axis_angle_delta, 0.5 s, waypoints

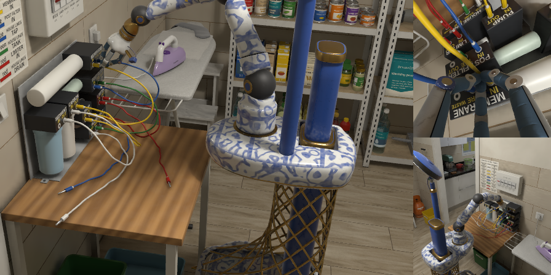R 662 -101 314, 60 -1 -80, 69 51 52, 0, tips 0 -9 144, 9 -1 144, -4 -1 146. Base. Camera -39 1747 1075, 14 -87 -48, -98 -18 4

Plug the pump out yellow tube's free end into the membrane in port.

position: -0.3 0.2 -0.1; rotation: 0.09 -0.96 0.28 0.9; gripper: 0.6; thumb: 0.0 0.7 -0.5; index: -1.2 -0.1 -0.7; middle: 1.2 -0.4 -1.1
base: 0.0 0.0 0.0
